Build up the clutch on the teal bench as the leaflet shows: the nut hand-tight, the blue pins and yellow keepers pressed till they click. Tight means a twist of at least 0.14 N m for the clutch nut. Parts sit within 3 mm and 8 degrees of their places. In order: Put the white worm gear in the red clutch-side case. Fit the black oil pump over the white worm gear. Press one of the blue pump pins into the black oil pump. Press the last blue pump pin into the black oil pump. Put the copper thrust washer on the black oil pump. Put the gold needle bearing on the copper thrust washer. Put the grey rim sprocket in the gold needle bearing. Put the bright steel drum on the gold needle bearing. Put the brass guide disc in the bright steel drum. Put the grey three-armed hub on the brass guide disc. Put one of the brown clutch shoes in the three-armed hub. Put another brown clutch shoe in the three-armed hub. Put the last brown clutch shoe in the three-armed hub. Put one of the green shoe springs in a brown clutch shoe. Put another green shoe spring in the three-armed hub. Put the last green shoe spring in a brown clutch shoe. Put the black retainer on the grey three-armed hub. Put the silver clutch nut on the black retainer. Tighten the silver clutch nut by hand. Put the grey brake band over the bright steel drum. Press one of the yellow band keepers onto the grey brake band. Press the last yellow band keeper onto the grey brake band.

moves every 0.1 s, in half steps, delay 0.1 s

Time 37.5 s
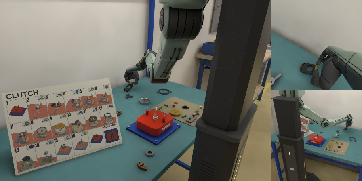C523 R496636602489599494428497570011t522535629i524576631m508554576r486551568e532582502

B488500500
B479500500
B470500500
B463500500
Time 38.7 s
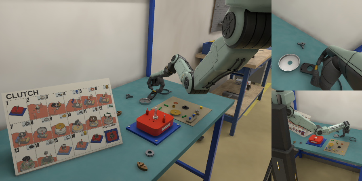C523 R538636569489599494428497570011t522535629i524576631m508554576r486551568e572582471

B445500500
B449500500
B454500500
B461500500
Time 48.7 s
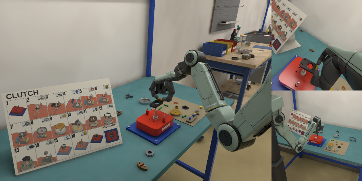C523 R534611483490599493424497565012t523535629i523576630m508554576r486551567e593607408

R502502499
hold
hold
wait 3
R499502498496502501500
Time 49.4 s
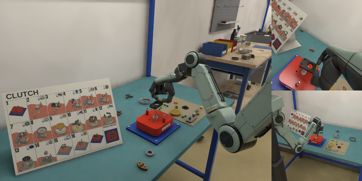C523 R534611483490599493424497565012t523535629i523576630m508554576r486551567e594607407

R495506497493502504500
R496516498495502504500
R499528498
R500544497
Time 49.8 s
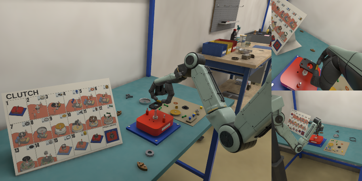C523 R533614482488599490425498567012t523535629i523576630m508554576r486551567e594608406

R500556497
R500554500
R500542500
R500532500
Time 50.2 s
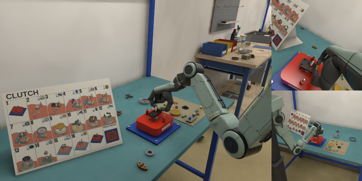C523 R533625482488599490425498566012t523535629i523576630m508554576r486551567e597610401

R500522500
R502512499
hold
R500500500
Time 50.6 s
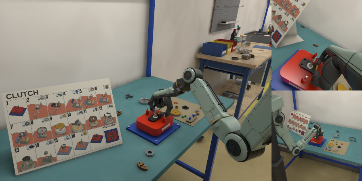C523 R533630482488599490425497567012t523535629i523576630m508554576r486551567e597610400

hold
Rt500507497i502491496
Rt500502499i501497499
Rt500499500i500501500
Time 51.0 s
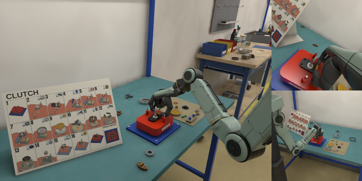C523 R533630482488599490425497567012t523535629i523576630m508554576r486551567e597610400

hold
Rt500499500i499501500
Rt500499500i500501500
Rt500496500i499503500
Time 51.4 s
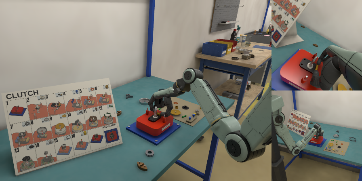C523 R533630482488599490425497567014t523533629i523578631m508554576r486551567e597610400

Rt500495500i499504500
Rt500497500m500499503r500499502
Rt500501500m500498508r500499506
Rm500498509r500497508
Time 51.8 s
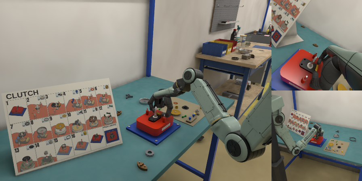C523 R533630482488599490425497567020t522529629i523582631m508554577r486551568e597610400

Rt500501500m500499508r500498508
Rm500500506r500499506
Rr500500504
Rm499501503
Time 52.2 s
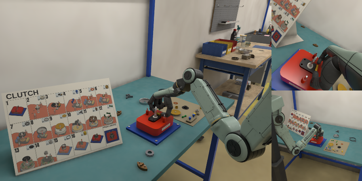C523 R533630482488599490425497567018t522530629i523582631m508552588r487548578e597610400

R500498500
R500484500m500500501
R503468500t500502500i501498500
R516460507502496499500t500505500i501494500
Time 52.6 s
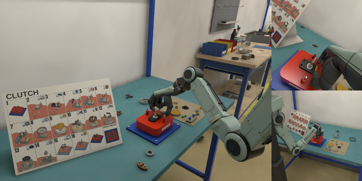C523 R533626482488599490425497567018t522531629i523582631m508552590r487548579e597610401

R533464514502494499500
R558486524503492497500
R577506531505488496500
R585518535506486495500t500501500
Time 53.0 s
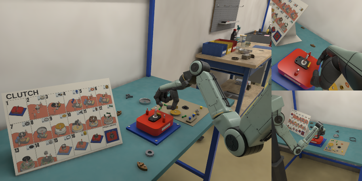C523 R545622487490599493421497561010t522535629i524577631m508552590r487548579e600609405

R588522535506486495500t500497499i500499499
R588522535506486495500t500500499i500496499m500500499r500500499
R588522535506486495500i500500499m499500500r500500501
R588522535506486495500t500501500i500499500
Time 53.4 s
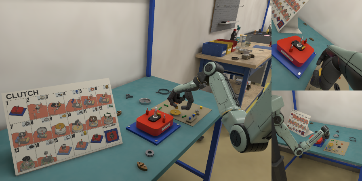C523 R565627496494600497415496552009t522535628i524574630m508552589r487548579e606608409

R585524535506486495500t500501501i500502501r500500501
R573528530506490495500
R555532521505492496500i500501500m501500500
R533528511503494497500t500501500
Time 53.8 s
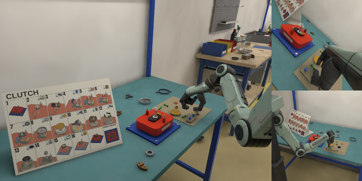C523 R582634503496600500410497544009t522536629i524576631m507552590r487548580e611606412

R516520507
R505510503
hold
hold
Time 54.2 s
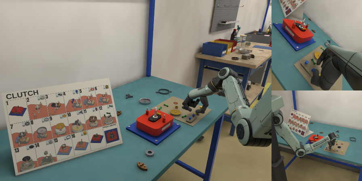C523 R584636503497600501410497543009t523536629i524576630m508552590r487548580e612606413

hold
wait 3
R502510499
R502520499
R502522499
